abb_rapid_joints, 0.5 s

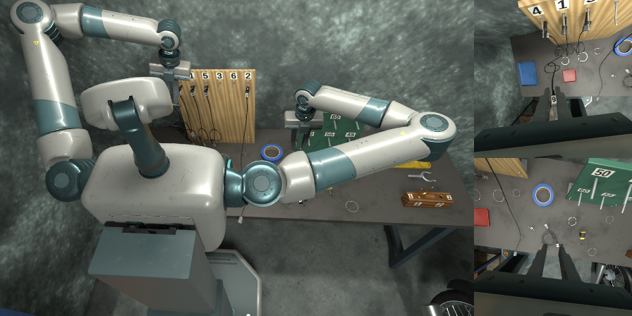R joints 121 76 -123 135 93 -83 57, 404 -389 306, 0 0 -100, 0 -100 0, 30. L joints 127 21 -109 113 120 -85 84, 482 90 464, -1 19 -98, 4 -98 -19, 14. Torso joints 839. Base. Camera -282 -230 1131, 60 7 -80, 6 -100 -5
T_ROB_R: MoveAbsJ [120.8,76.3,-122.6,135.4,92.8,-83.1,56.9], vmax, fine, tool0;
T_ROB_R: g_MoveTo 30.2;
T_ROB_L: MoveAbsJ [127.2,21.0,-109.0,113.0,119.7,-85.1,84.4], vmax, fine, tool0;
T_ROB_L: g_MoveTo 14.1;
Set_torso [838.9];
Set_base [0.0,0.0,0.0];

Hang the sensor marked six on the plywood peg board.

T_ROB_R: MoveAbsJ [120.8,76.3,-122.6,135.5,92.9,-83.1,57.0], vmax, fine, tool0;
T_ROB_L: MoveAbsJ [125.1,8.4,-115.1,94.9,133.0,-79.7,121.0], vmax, fine, tool0;
T_ROB_L: g_MoveTo 0.2;
Set_base [0.0,0.1,0.0];
